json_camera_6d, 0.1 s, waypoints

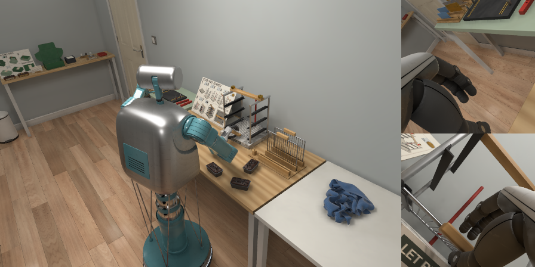R 240 -6 1931, 73 5 69, 23 -96 -18, 29, tips 15 25 124, 21 68 125, 4 69 125. L -392 -215 2133, 8 85 53, 23 50 -84, 40, tips 16 -19 125, 23 -74 125, 6 -74 125. Base. Camera 1871, -8 -85 -52
{"right": {"position": [0.240, -0.006, 1.931], "rotation": [-0.647, -0.288, 0.706, 0.232, -0.956, -0.178], "gripper": 0.029, "thumb": [0.015, 0.025, 0.124], "index": [0.021, 0.068, 0.125], "middle": [0.004, 0.069, 0.125]}, "left": {"position": [-0.392, -0.215, 2.133], "rotation": [0.971, -0.186, 0.151, 0.226, 0.498, -0.837], "gripper": 0.040, "thumb": [0.016, -0.019, 0.125], "index": [0.023, -0.074, 0.125], "middle": [0.006, -0.074, 0.125]}, "base": [0.000, 0.000, 0.000]}

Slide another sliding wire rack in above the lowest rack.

{"right": {"position": [0.221, 0.003, 1.918], "rotation": [-0.648, -0.285, 0.706, 0.241, -0.956, -0.165], "gripper": 0.028, "thumb": [0.015, 0.025, 0.124], "index": [0.021, 0.068, 0.125], "middle": [0.004, 0.069, 0.125]}, "left": {"position": [-0.391, -0.216, 2.133], "rotation": [0.970, -0.184, 0.156, 0.229, 0.499, -0.836], "gripper": 0.040, "thumb": [0.016, -0.018, 0.124], "index": [0.023, -0.074, 0.125], "middle": [0.006, -0.074, 0.125]}, "base": [0.000, 0.000, 0.001]}
